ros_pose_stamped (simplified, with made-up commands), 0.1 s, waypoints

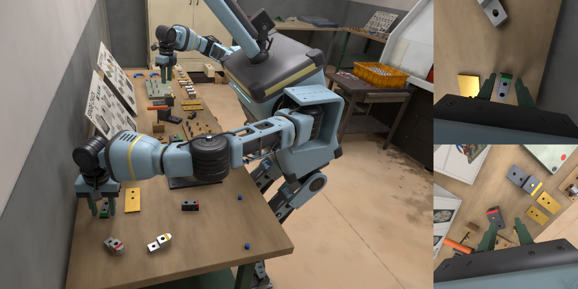R 379 -433 183, 0 -1 -100, -67 -74 0, 39. L 664 228 22, -1 0 -100, 98 -20 -1, 42. Base. Camera 563 895 661, -28 -80 -53, -95 29 8
right_pose: {position: {x: 0.3786, y: -0.4329, z: 0.1832}, orientation: {x: 0.934, y: -0.357, z: 0.003, w: 0.003}}
right_gripper: {position: 0.0388}
left_pose: {position: {x: 0.6637, y: 0.2281, z: 0.0223}, orientation: {x: -0.774, y: -0.634, z: 0.002, w: 0.004}}
left_gripper: {position: 0.0417}
base: {forward: 0.0000, left: 0.0000, turn_left: 0.000}

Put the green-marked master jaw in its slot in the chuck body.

right_pose: {position: {x: 0.3791, y: -0.4327, z: 0.1835}, orientation: {x: 0.936, y: -0.352, z: 0.001, w: -0.001}}
left_pose: {position: {x: 0.6636, y: 0.2281, z: 0.0223}, orientation: {x: -0.777, y: -0.629, z: 0.002, w: 0.004}}
left_gripper: {position: 0.0157}
base: {forward: 0.0005, left: 0.0004, turn_left: 0.000}
